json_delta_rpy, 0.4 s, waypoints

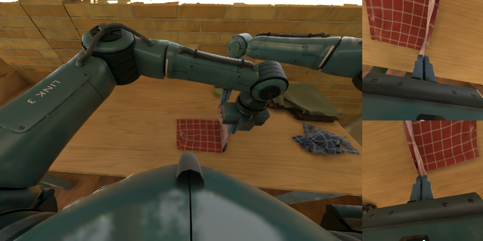R 511 -159 150, -12 -1 -99, 2 100 -1, 2. L 360 -160 152, 13 -1 -99, -2 -100 1, 2. Base. Head 3 50. Camera 106 4 496, 64 3 -76, 5 -100 0

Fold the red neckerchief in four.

{"right": {"position": {"x": 1.1, "y": 37.9, "z": -3.6}, "rotation": {"roll": -2.8, "pitch": -0.1, "yaw": 0.4}, "grip": 0.00}, "left": {"position": {"x": 0.6, "y": 36.8, "z": -3.1}, "rotation": {"roll": -2.6, "pitch": 0.4, "yaw": -0.7}, "grip": 0.00}, "base": {"forward": 0.0, "left": 0.1, "turn_left": 0.0}}
